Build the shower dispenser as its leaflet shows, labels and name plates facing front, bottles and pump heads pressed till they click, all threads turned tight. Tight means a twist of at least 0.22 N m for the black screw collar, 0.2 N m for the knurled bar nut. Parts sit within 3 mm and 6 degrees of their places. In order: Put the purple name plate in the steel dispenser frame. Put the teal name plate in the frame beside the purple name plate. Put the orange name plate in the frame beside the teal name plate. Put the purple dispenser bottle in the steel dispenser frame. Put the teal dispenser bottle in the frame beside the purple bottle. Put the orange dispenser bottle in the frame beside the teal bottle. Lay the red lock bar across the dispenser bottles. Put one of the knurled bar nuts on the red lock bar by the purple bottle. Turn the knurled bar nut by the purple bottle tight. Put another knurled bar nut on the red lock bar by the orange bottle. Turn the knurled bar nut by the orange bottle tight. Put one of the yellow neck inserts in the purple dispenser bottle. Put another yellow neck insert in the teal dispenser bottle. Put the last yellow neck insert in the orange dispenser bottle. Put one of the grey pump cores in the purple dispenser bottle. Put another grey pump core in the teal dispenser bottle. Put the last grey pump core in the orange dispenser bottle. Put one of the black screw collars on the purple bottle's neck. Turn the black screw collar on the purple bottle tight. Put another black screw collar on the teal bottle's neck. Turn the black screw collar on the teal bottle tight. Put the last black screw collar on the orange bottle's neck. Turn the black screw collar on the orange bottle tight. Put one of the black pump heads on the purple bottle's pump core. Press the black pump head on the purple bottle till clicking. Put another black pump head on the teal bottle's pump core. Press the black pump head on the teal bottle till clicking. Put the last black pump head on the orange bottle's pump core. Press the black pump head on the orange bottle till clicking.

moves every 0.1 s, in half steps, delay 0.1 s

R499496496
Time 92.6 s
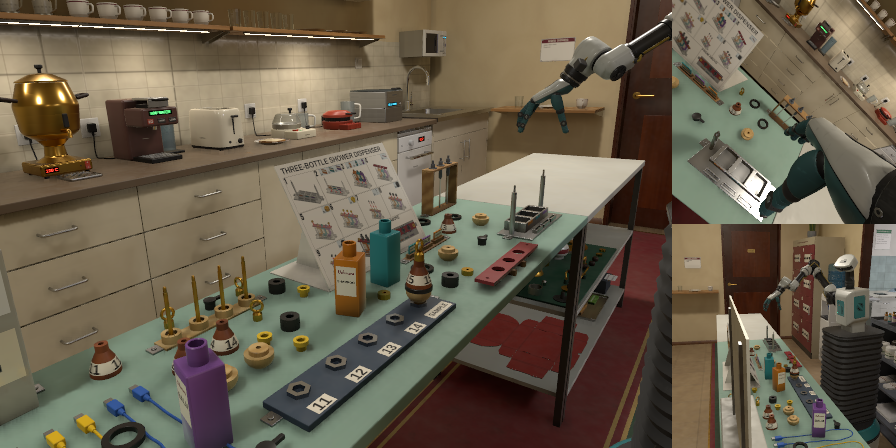C517 R646543602500600500413500549096t515488623i521606624m504606625r487607622l472604602e744467578

hold
Ri501500500r500489501l500498501
Ri502500500m501500500r500458494l502476507
Ri502500500m502500500r502437467l506446496
Rm502500500r503450448l507439468
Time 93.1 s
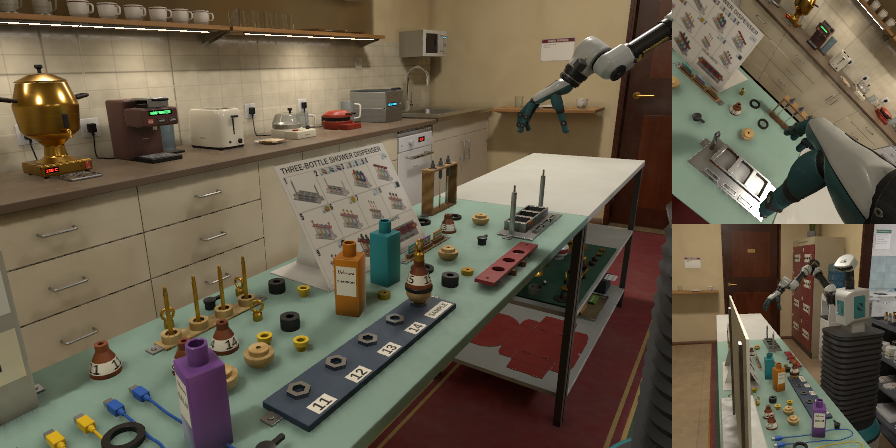C517 R646543602500600500413500549096t515488623i523605624m505606625r488549602l476561605e743466578

Rl505462455
Rl501489465
Rl500501487
Rr500501495l501500495
R502492498l501501496
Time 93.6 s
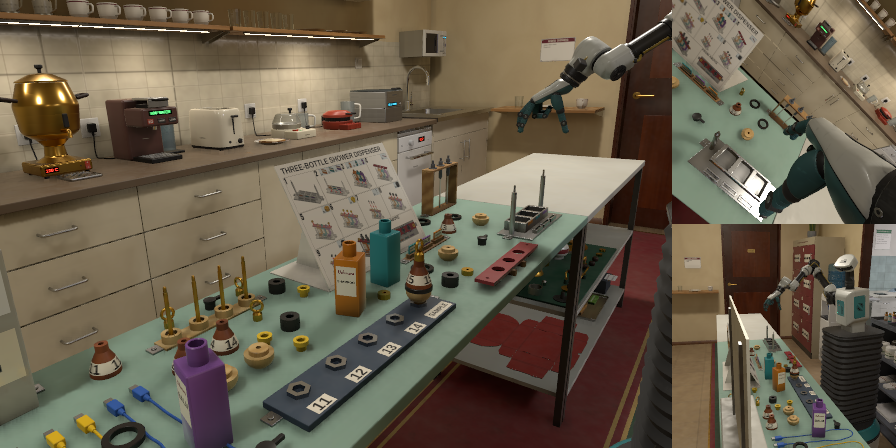C517 R646543602500600500413500549096t515488623i523606624m506606625r490540569l479538563e743466578

R502484498r500500498l501500498e507494503
R502470498r500500499l500501499e504478501
R501456496e502460498
R501448496e499450494
R499440496e496440488
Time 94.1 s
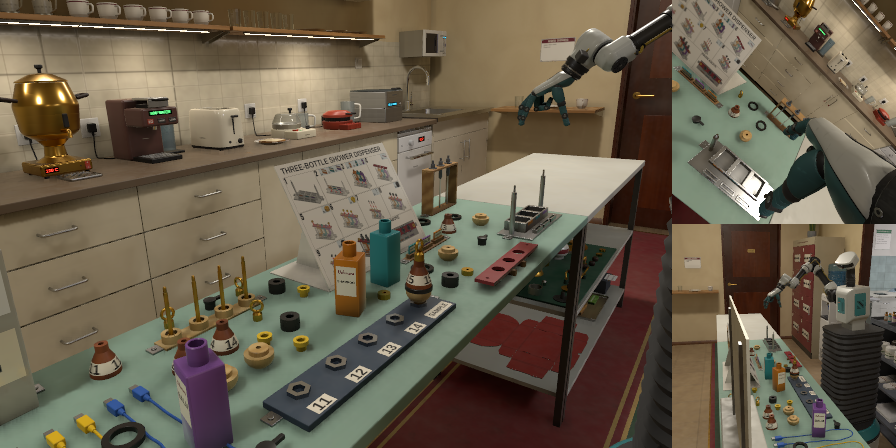C517 R647535602500600500413500549096t515488623i523606624m506606625r490540566l479539560e743458576

R499440496e496440488
R499446496500500500500e499446494
R500452498e500454500
R498452498e500454500
R498452498e498452498
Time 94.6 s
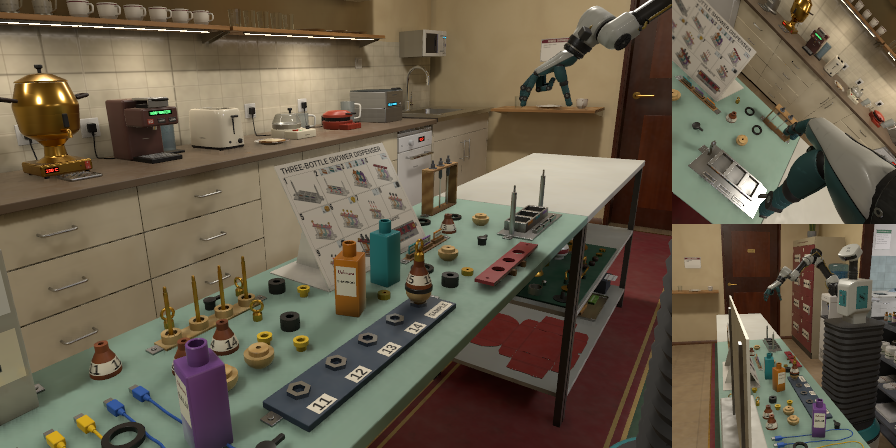C517 R646522602499600500413500549096t515488623i523606624m506606625r490540566l479539560e742443573

R500452498e498452498
R499452496e500454500
R499452496e500454500
R498452498e500456502
R498454498e501458504
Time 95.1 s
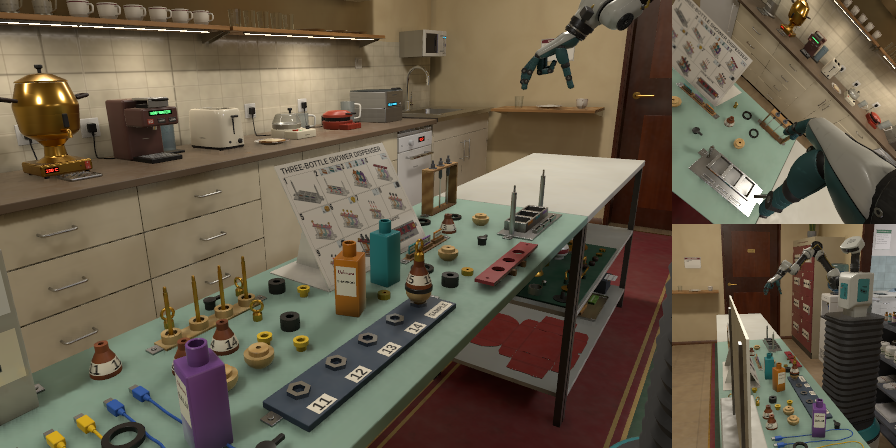C517 R646511602500600500413500549096t515488623i523606624m506606625r490540566l479539560e740430571

R500454498e501456504
R500456498e501458504
R500456498e501458504
R497454496e500458502
R497456496e501460504
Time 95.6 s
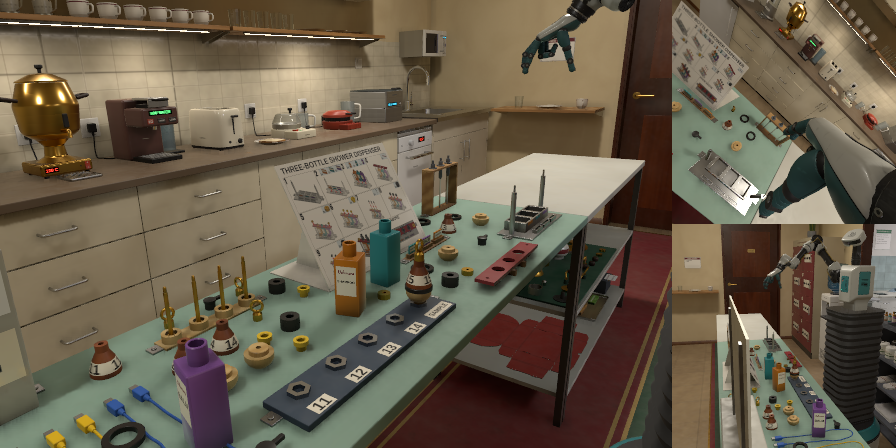C517 R646500602500600500413500549096t515488623i523606624m506606625r490540566l479539560e740418571

R499466496e504470512
R500478498e507482515
hold
hold
hold
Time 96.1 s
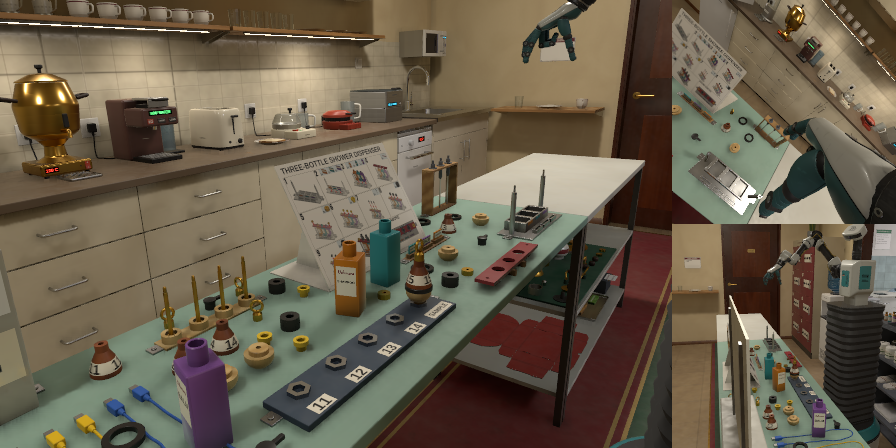C517 R646495602500600500413500549096t515488623i523606624m506606625r490540566l479539560e740413572

hold
hold
hold
hold
R500494500
R500494502
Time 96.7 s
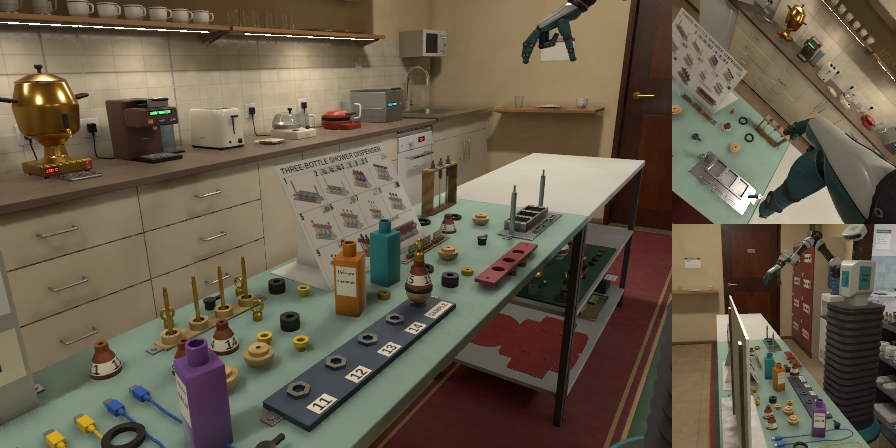C517 R646495602500600500413500549096t515488623i523606624m506606625r490540566l479539560e740413572

R501492506502500502500
R504490510503500504500
R504486513503500506500
R505484517503500506500
R505484519503502508500
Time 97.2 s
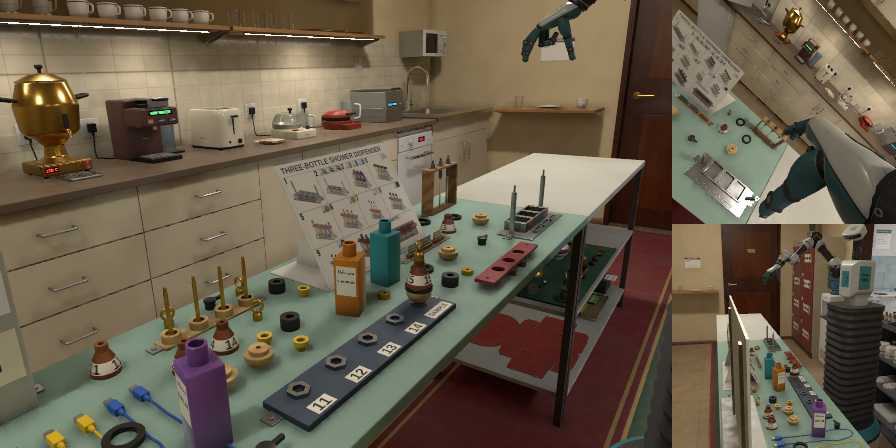C517 R647494605497600501413497549096t515488623i523606624m506606625r490540566l479539560e744416575

R508484523503502508500
R508484527503502508500
R509484529506500509500
R509484531506502509500
R512486535506502511500
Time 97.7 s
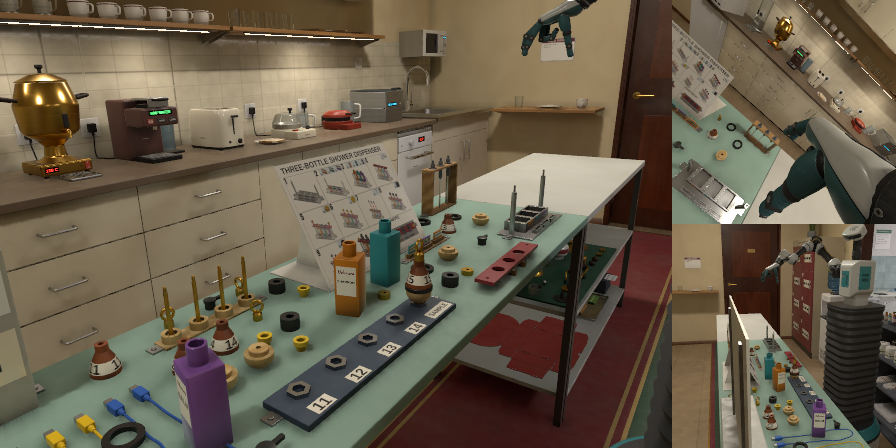C517 R649491612490599504414489550096t515488623i523606624m506606625r490540566l479539560e752425580

R514486538506504511500
R514490538506504511500
R515490540506504511500
R515494540506504511500
R515498540504506512500
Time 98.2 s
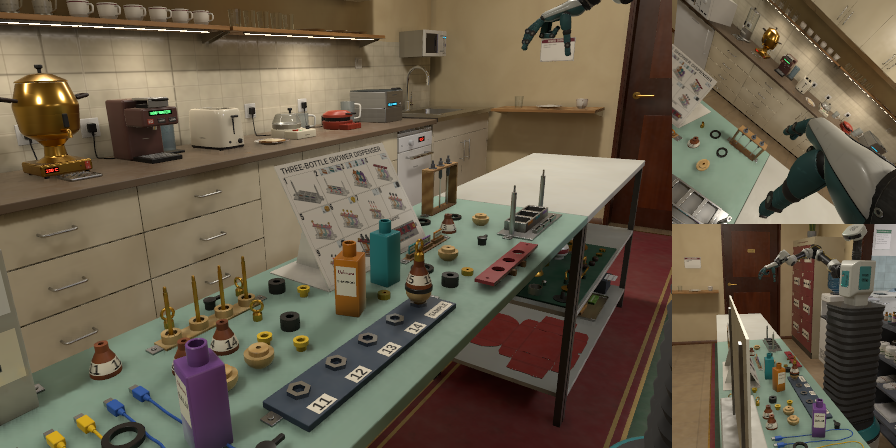C517 R652488623480598509417478552096t515488623i523606624m506606625r490540566l479539560e761442586

R515502540504508512500
R513506540504508512500
R510512539504508512500
R510516537504508510500
R506522536502508510500
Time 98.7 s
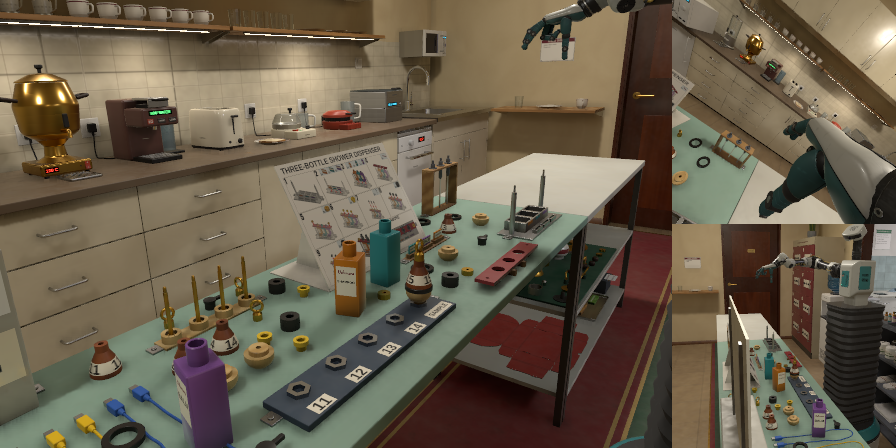C517 R655490634471595514423469556096t515488623i523606624m506606625r490540566l479539560e765465590

R501526530502508510500e489610506
R498530527499508508500e478616502
R493534521499508508500e469614495
R487538518497508507500e463602494
R482544511497508507500
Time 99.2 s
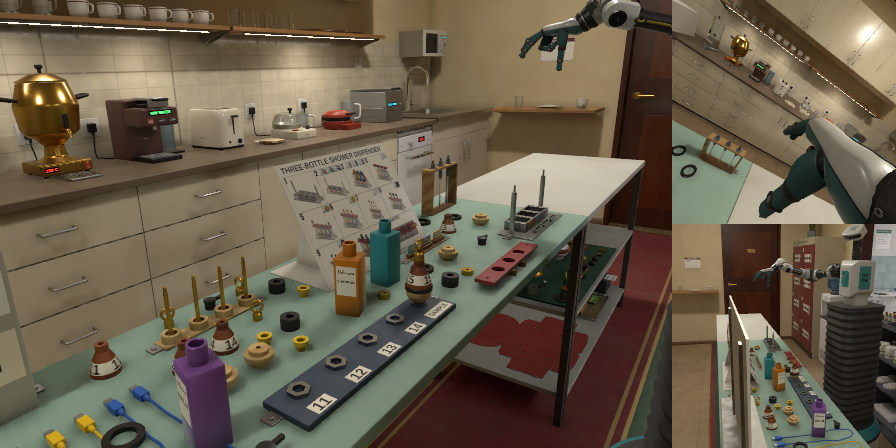C517 R656498642465592515430463561096t515488623i523606624m506606625r490540566l479539560e759492590

R475542506495508507500
R469544499495506505500
R462546492492504503500
R457544487492504501500
R452544479492504501500
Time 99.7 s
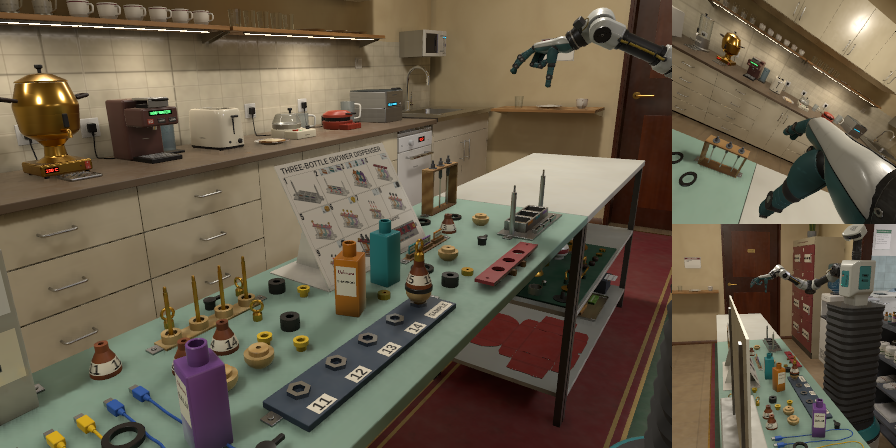C517 R647511642462592511435465567096t515488623i523606624m506606625r490540566l479539560e744514585

R447540474492502501500
R446536468492500499500
R444534467493500497500
R446530466495502495500
R450528468499504492500
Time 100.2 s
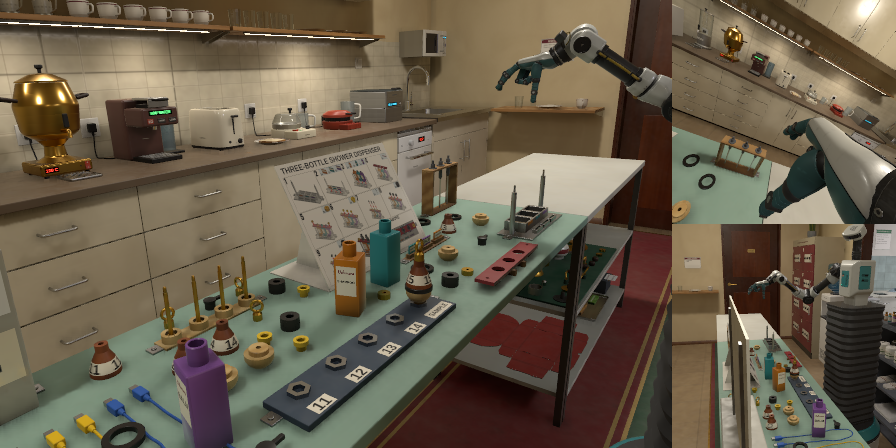C517 R635521635463593506435469570096t515488623i523606624m506606625r490540566l479539560e722528575

R454524467500504488500
R456520467500504486500
R457516462500502486500
R459514460499502484500
R461510458501502484500
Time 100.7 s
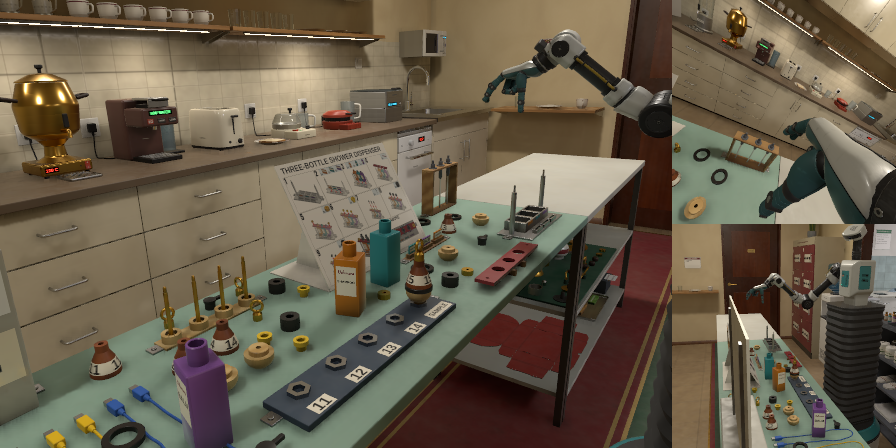C517 R624527627472596506434477572096t515488623i523606624m506606625r490540566l479539560e702532564

R462504455500500486500
R466502455500498486500
R468498455500498486500
R471496456500498488500
R473492458500498488500
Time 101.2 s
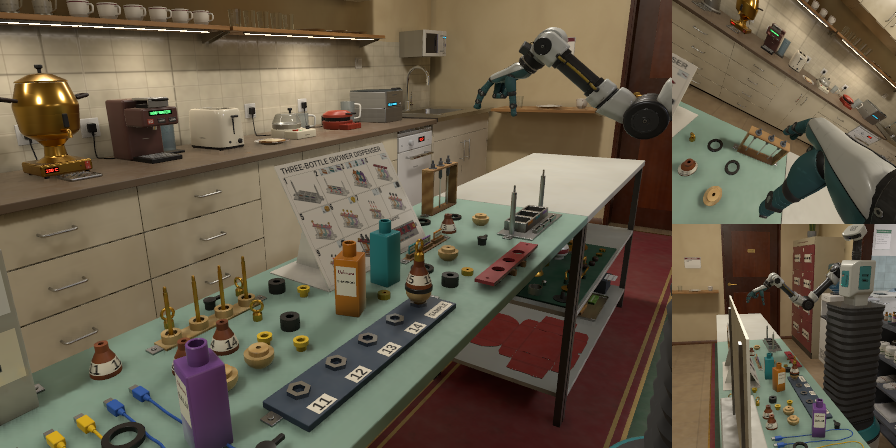C517 R616529617485599505432486572096t515488623i523606624m506606625r490540566l479539560e687531553

R477492459500498490500
R480492463500498490500
R485492468499498492500
R487492472499498494500
R490492477499498496500
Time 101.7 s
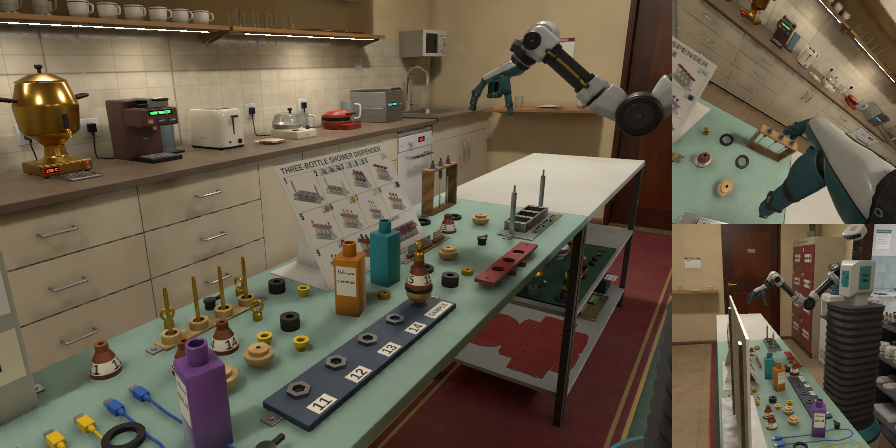C517 R610528608493600505429492570096t515488623i523606624m506606625r490540566l479539560e679528547

R493494483
R496494488500500498500
hold
hold
hold
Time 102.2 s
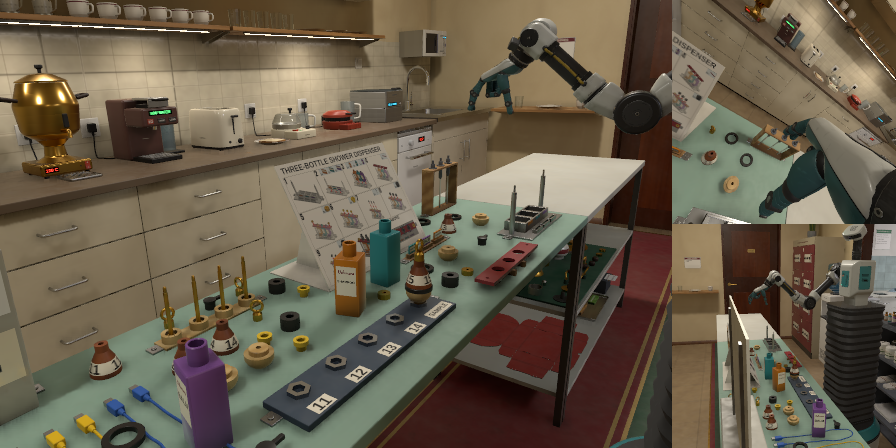C517 R609528606495600504429493570096t515488623i523606624m506606625r490540566l479539560e677528545

hold
hold
R501492496
R501492494
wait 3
B500501500
B503508502
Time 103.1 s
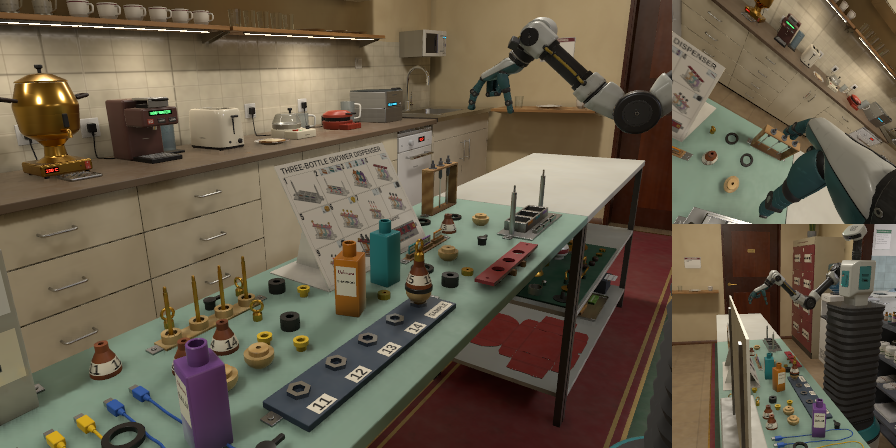C517 R609527605495600504429493570096t515488623i523606624m506606625r490540566l479539560e677528545

B507520506
B512533510
B516545513
B520554515
B522559516
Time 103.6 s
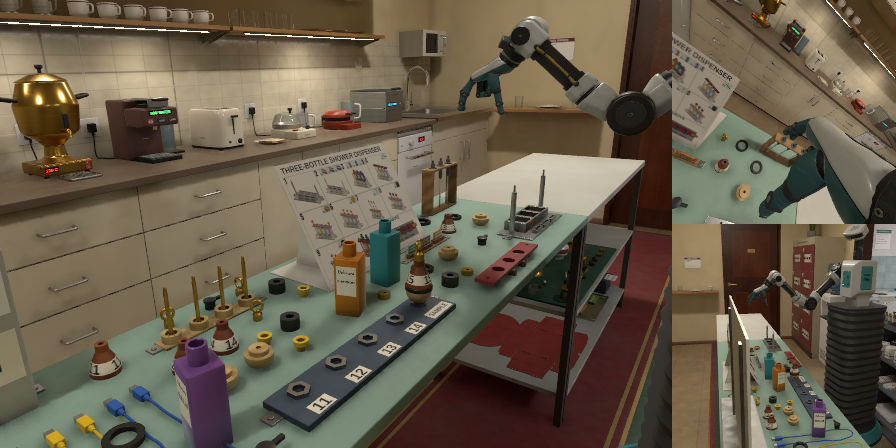C517 R594527592494600504427493568096t515488623i523606624m506606625r490540566l479539560e660527530

B522560517
B520557516
B518552515
B515542512
B511530509
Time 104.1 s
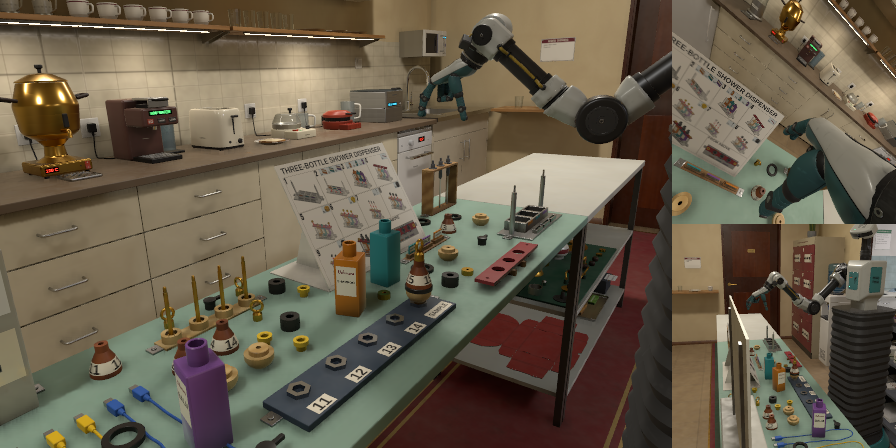C517 R562527562495600504423493563096t515488623i523606624m506606625r490540566l479539560e635528509

B506517505
R507498507500500500500
hold
hold
R499496496
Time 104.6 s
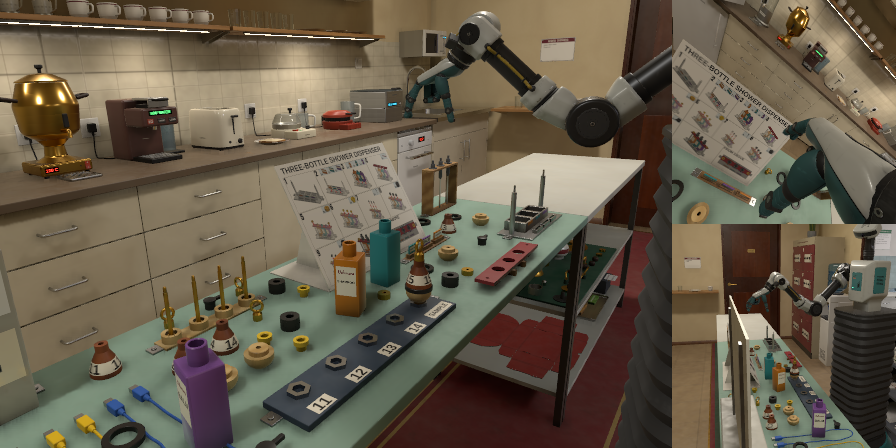C517 R559527559495600504422493563096t515488623i523606624m506606625r490540566l479539560e632528505

hold
hold
hold
hold
hold
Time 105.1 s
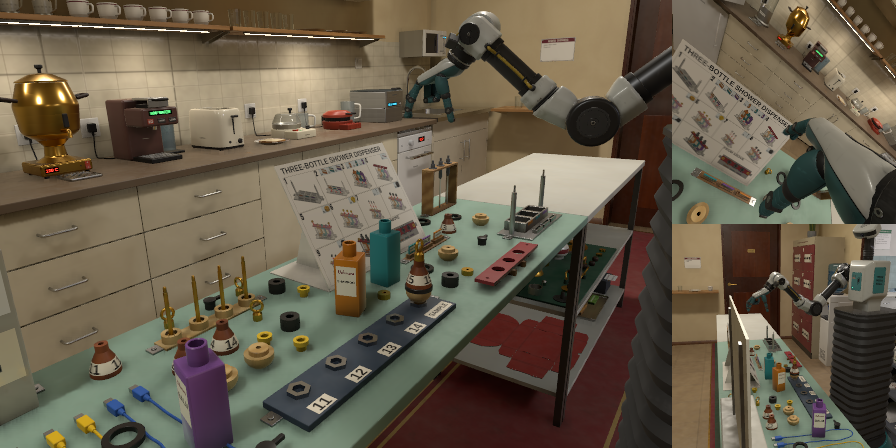C517 R558527558495600504422493563096t515488623i523606624m506606625r490540566l479539560e631527505

hold
hold
R499518496t500511501i500485501m500488500
R499540494
R501570496t500514501i501488500m500488500
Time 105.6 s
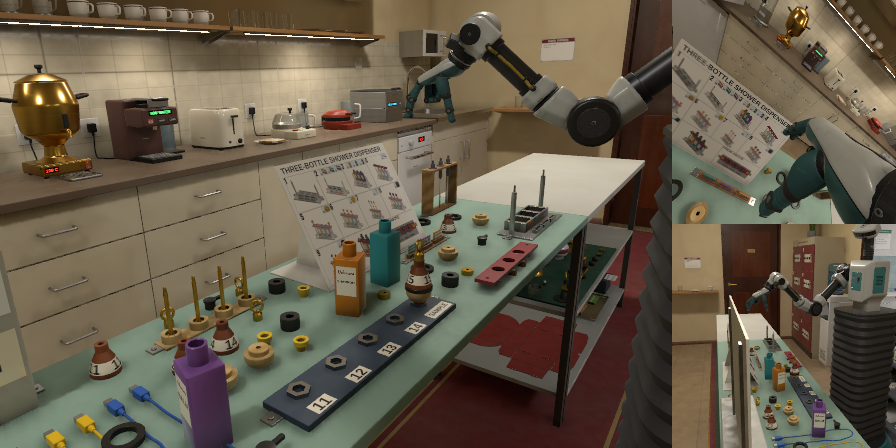C517 R558529558495600504422493563089t515494624i523596626m506599625r490540566l479539560e633529504

R501586496t500512500i501489500m500488500
R502604498t500512500i500488500m500488500
R501610496t500511500i500488500m500488500
R501612496t500511500i500488500m500488500
R501612496t500510500i500488500m500488500
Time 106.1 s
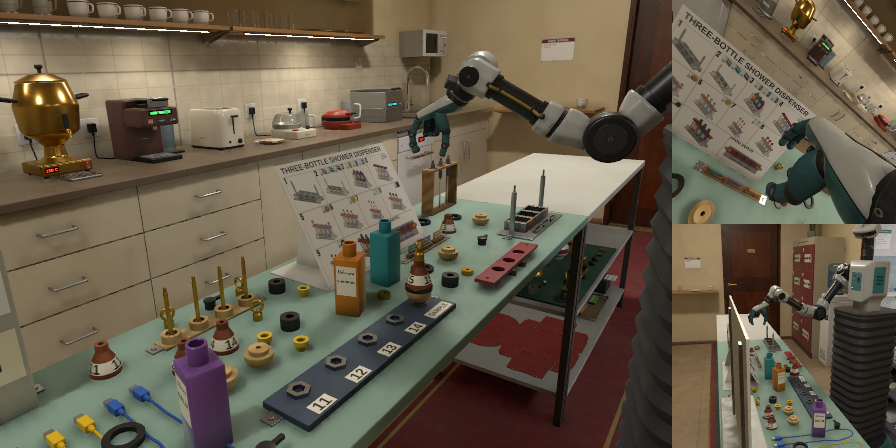C517 R558556558495600504422494563048t515514625i524576626m506579625r490540566l479539560e641538500

R499614496t500510500i500487500m500488500
R501614496t500510500i500494500m500488500
R501612496t500510500i500494500m500495500
R501606496t500509500m500494500
R500592498t500504500
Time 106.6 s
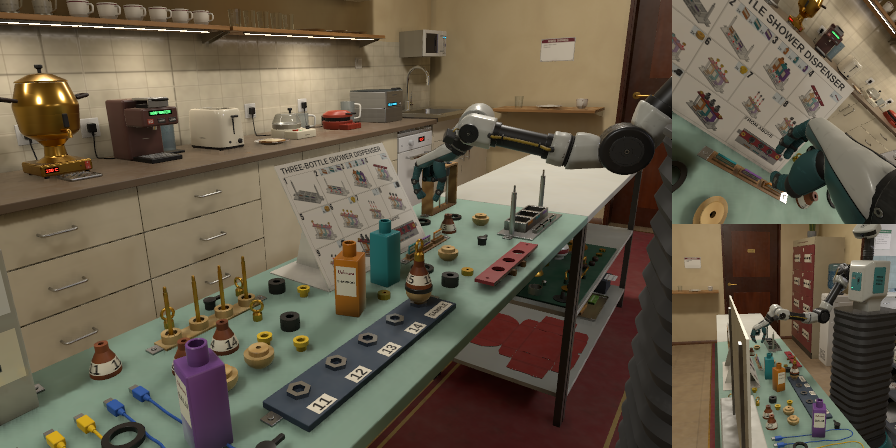C517 R558585558495600504422494563019t515529625i524562626m506564626r490540566l479539560e646542498

R502576498t500502499i500497499m500498499
R502556498t501509497i499495498m500495498r500500498l500500498
R501540496t500502500i499500500m500499500r499500500l500500499
R500520498i500502501m500500501r500500501
Rr500500501l500500501
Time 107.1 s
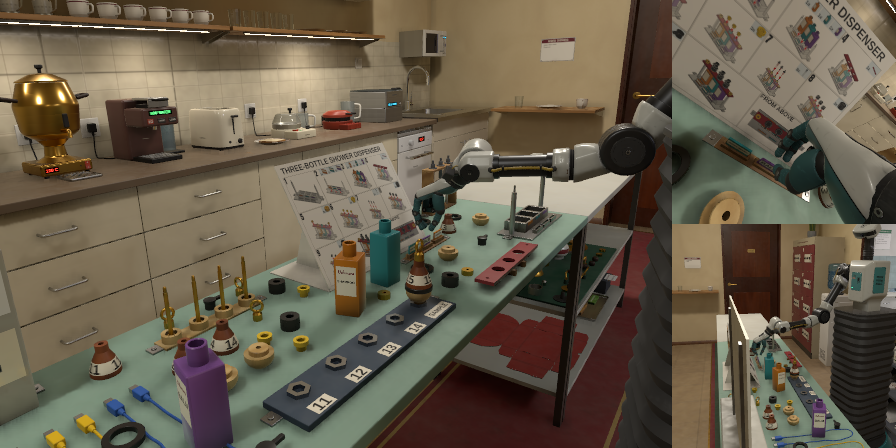C517 R558599558495600504422493563010t516535624i523560625m506560625r490540565l479539559e646541498

hold
hold
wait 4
R500508498500498500500
R500520500
R500526500
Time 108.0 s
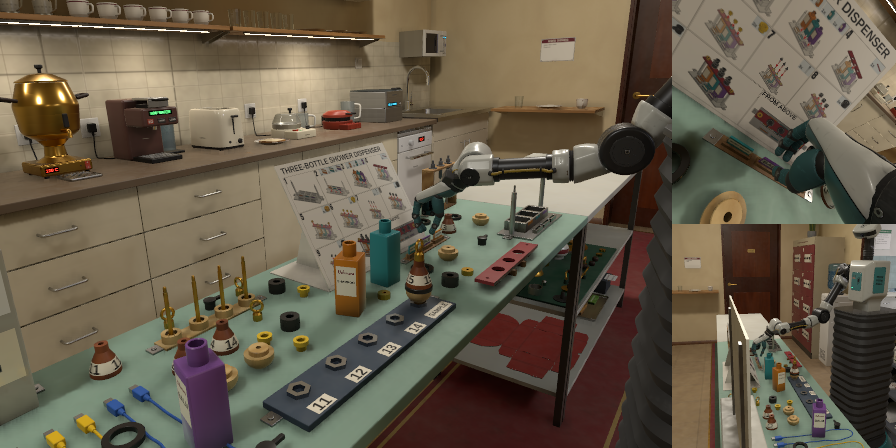C517 R558601558495600504422493562013t515533624i524561626m506561626r490540566l479539560e645541498

R500520500
R502510498
hold
hold
hold
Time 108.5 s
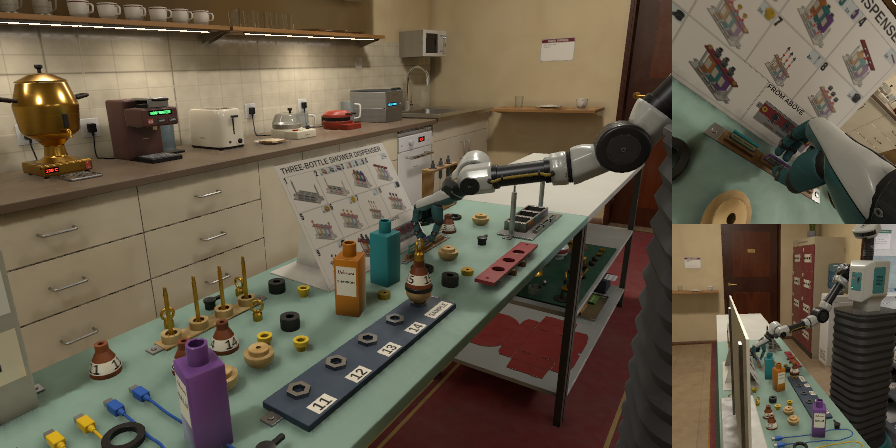C517 R558605558495600504422493562013t515533624i524561626m506561626r490540566l479539560e645540499

Rt500506500i500494500m500495500
hold
Ri500494500m500494500
Rt500505500i500493500m500494500
R500494498t500503500m500494500
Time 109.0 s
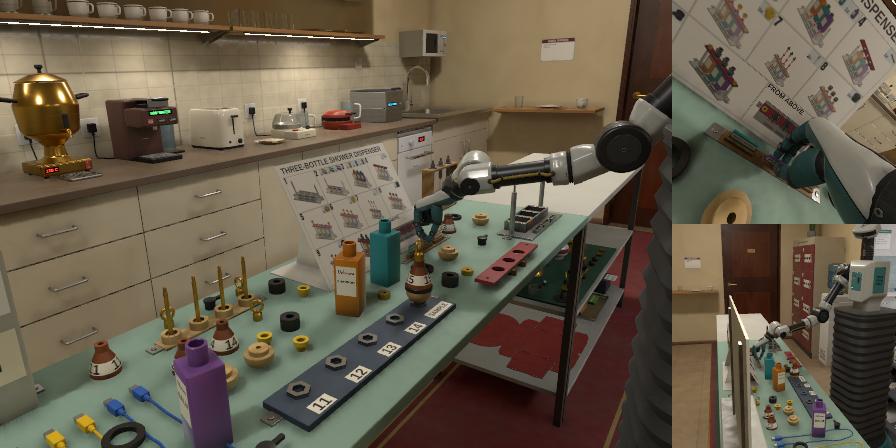C517 R558605558495600504422493562002t515538625i524555626m506555626r490540566l479539560e645540499

R500478498t500505498i499497498m500498498r500500499
R502456498t501512495i498496497m500497496r500500497l501500498
R503428504t502517493i498495496m500496496
R508416513t502514495m499494497r500500497l501500497
R517416544i498492497m499493497r500500497l501500497
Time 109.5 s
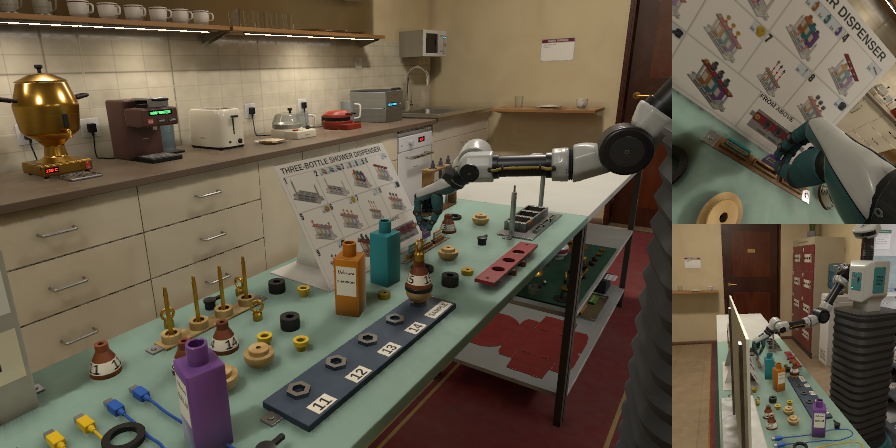C517 R558591560494600504422493562000t515540624i524555625m506555625r490540563l479539557e647541499

R527432568r500500497
R530446582r500500497l500500498
R527458577r500500497l500500498
R524466561
R518470546r500501498l500501498
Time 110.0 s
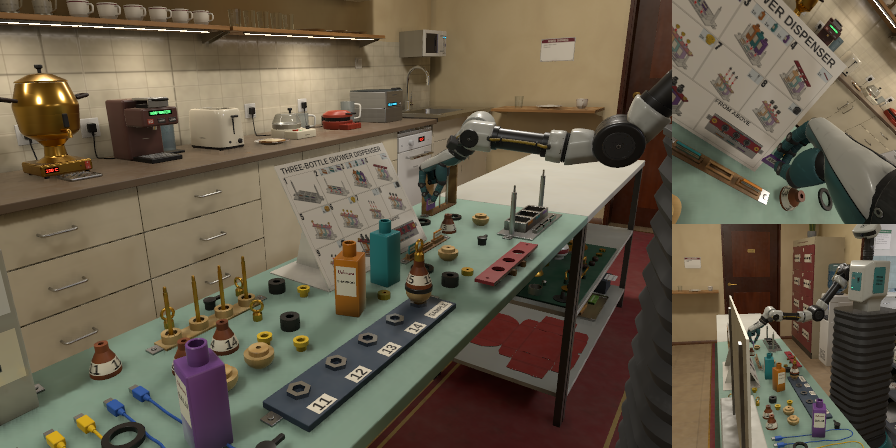C517 R565580578495600504422493562000t515540624i523554625m506554625r490540559l479539553e649538512

R512482524
hold
R502496498r499501499l500501499
hold
hold
Rr500501499l500501499 B499498497
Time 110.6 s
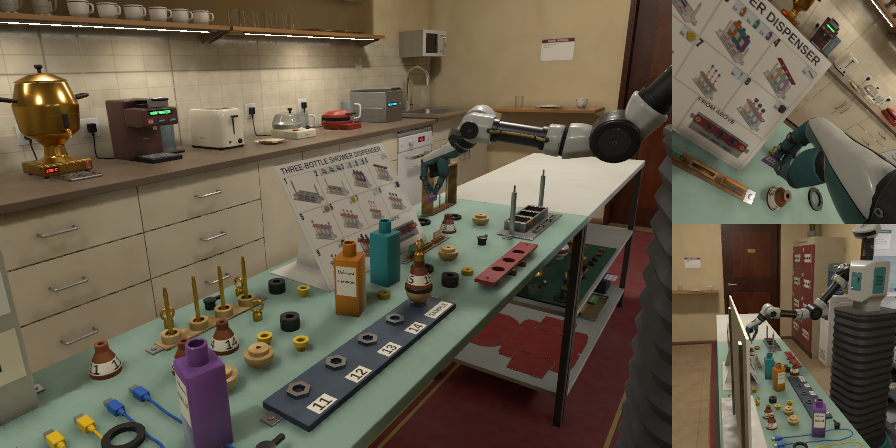C517 R565579581495600504422493562000t515540624i523554625m506554625r490541557l478541552e650537514

B495493490
B490485479
B484477469
B480471461
B477467456
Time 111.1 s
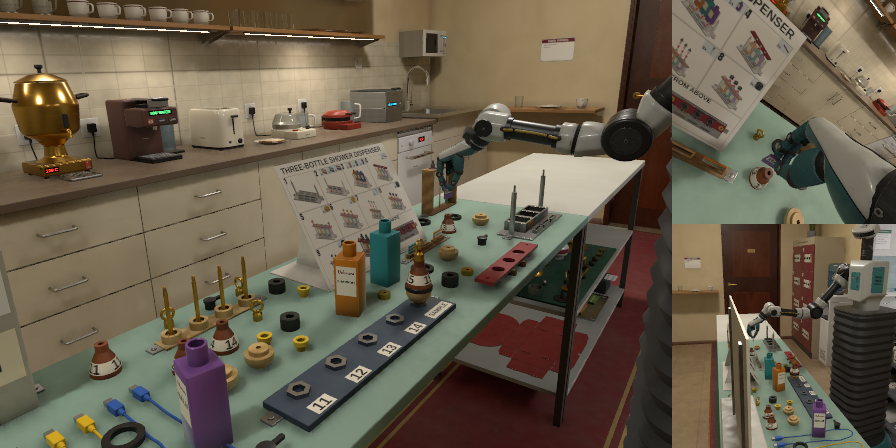C517 R587579594495600505427493568000t515540624i523554625m506554625r490542556l478542551e666537521

B476466453
B477467455
B479470459
B483475465
B487482474
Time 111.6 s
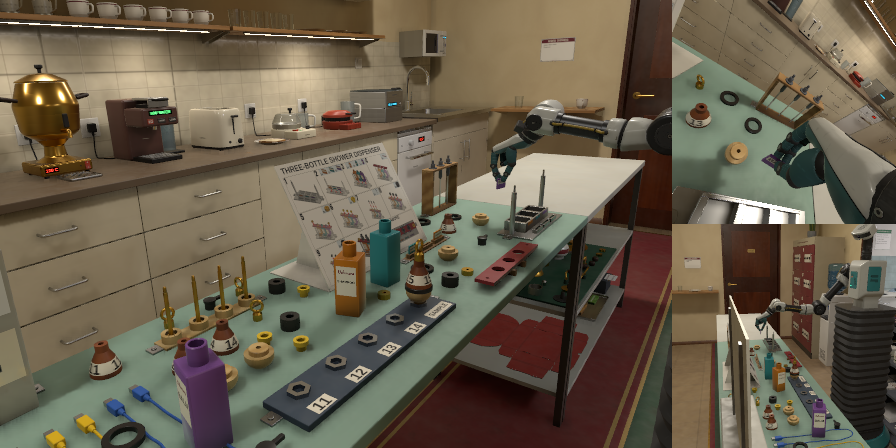C517 R630579616496600505438493579000t515540624i523554625m506554625r490542556l478542551e695537531

B493490486
hold
hold
hold
hold
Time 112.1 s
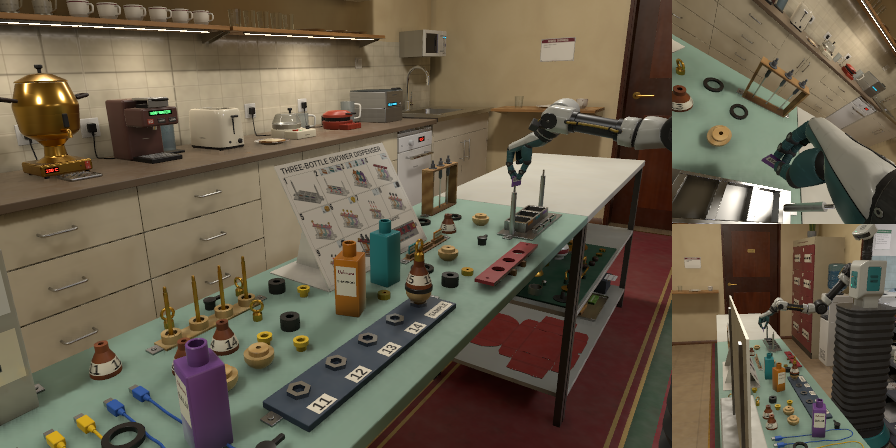C517 R635579617496600505440493580000t515540624i523554625m506554625r490542556l478542551e700537532

hold
hold
hold
hold
hold
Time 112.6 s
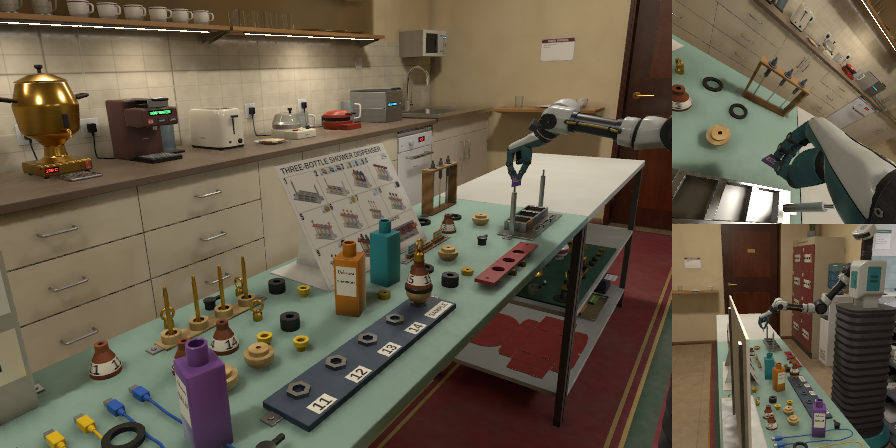C517 R636579618496600505440493580000t515540624i523554625m506554625r490542556l478542551e700537532

hold
hold
R523504492503496504500
R546512484507490507500
R575524476510484513500
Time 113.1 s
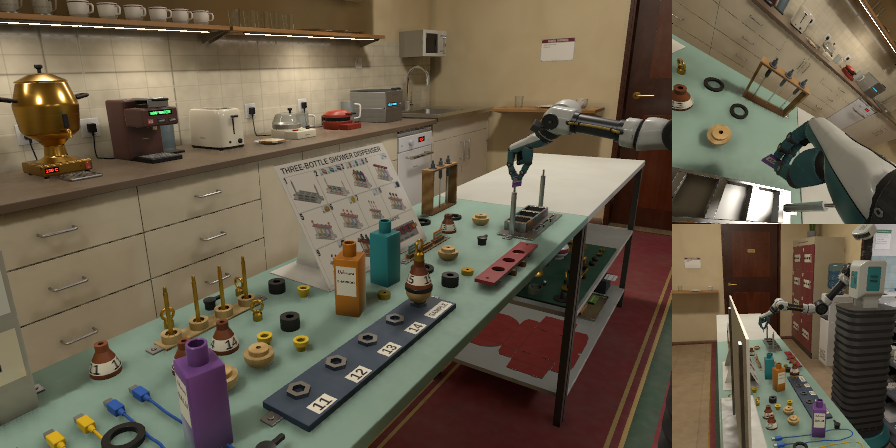C517 R640581617494600507438491578000t515540624i523554625m506554625r490542556l478542551e706540531

R591530471513480518500
R604536467514476522500
R602540467514474524500
R579548473512476522500
R552558481509482519500
